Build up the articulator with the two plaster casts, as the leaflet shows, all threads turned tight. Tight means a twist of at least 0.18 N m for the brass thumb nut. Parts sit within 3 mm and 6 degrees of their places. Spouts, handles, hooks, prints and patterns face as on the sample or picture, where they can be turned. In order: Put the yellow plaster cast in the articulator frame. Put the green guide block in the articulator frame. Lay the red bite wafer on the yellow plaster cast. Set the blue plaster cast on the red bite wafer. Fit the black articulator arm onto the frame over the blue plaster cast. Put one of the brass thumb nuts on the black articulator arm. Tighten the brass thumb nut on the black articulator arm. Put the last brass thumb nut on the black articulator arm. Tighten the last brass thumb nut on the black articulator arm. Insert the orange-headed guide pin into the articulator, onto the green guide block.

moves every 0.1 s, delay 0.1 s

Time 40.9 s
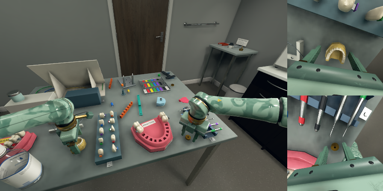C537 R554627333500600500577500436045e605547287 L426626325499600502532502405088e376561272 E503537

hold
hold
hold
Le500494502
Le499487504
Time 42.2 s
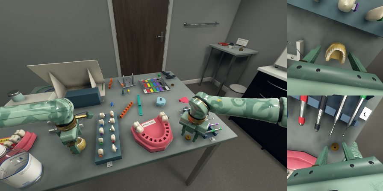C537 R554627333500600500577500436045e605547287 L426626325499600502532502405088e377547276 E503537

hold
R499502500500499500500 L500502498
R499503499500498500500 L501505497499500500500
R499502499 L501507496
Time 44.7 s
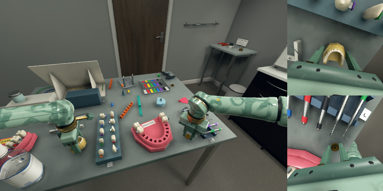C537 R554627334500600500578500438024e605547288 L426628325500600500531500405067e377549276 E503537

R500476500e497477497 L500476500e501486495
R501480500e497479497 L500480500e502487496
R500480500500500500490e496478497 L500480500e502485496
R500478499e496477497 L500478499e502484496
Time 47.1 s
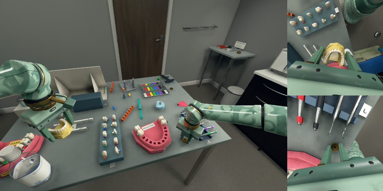C537 R554640337500600500575500434024e601554290 L428587313500600501462501407067e371539268 E503537

L502486494499508500500
L501493497500504500500
hold
hold
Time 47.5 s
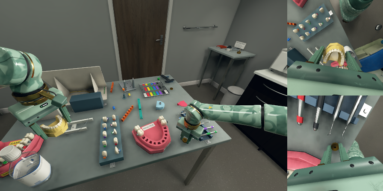C537 R554640337500600500575500434024e601554290 L429581311500600500450500413067e371537268 E503537

R501491498
R503481496500501500500
R509470490500502500500
R514463482500503500500
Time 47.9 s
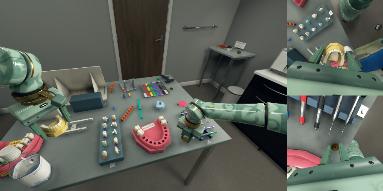C537 R554636336500600501575500433024e603552289 L429581311500600500450500413067e371537268 E503537

R518458477499504500500
R519457475499504500500
R521457474499504500500
R522458473499505500500
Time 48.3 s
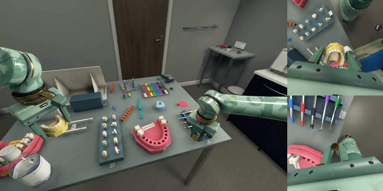C537 R561620328500600501571501430024e614541282 L429581311500600500450500413067e371537268 E503537

R522459472499505500500
R522459471499504500500
R522459471499504500500
R522460472499505500500
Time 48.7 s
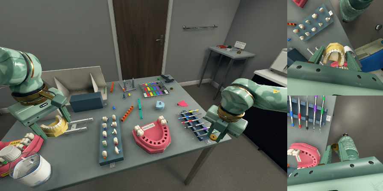C537 R571602316500600501566501425024e625533268 L429581311500600500450500413067e371537268 E503537

R522460473499505500500
R520463475499504500500
R515472480499503500500
R510481487
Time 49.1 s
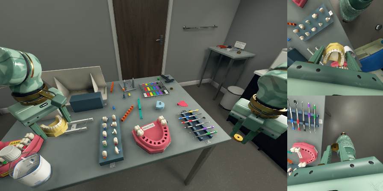C537 R580585305500600501561501421024e632529253 L429581311500600500450500413067e371537268 E503537

R505491493
R502497498
hold
R500499499500501500500
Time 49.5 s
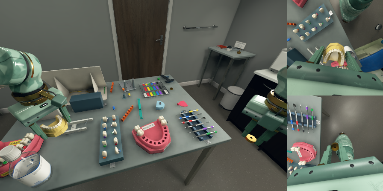C537 R583580302500600500560500420024e634529249 L429581311500600500450500413067e371537268 E503537

hold
hold
R500499500 L500499499
R501494500e500498501 L500493499e500495500
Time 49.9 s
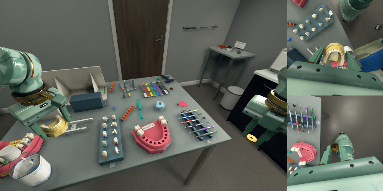C537 R583580301500600500560500420024e634529249 L429581311500600500450500413067e371537268 E503537

R501485499e500495501 L500485499e501489499
R501478499e500490500 L500478499e501483499
R500476499e499488501 L500476499e502483499
R500477500500500499500e499487501 L500477500e502483500
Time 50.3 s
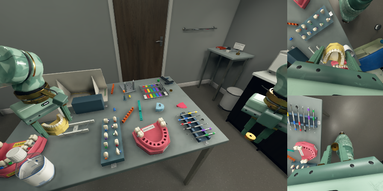C537 R583580303500600500560500420024e634533251 L429580312500600500450500413067e371539270 E503537

R500483500e499490501 L500483501e502485499
R500491500 L500491500
hold
hold
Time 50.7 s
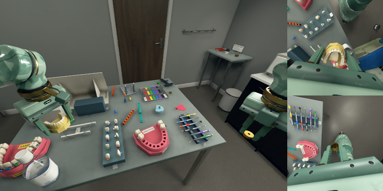C537 R583580305500600500560500420024e634536253 L429581314500600500450500413067e372539271 E503537

hold
hold
hold
B500498500
B501493501
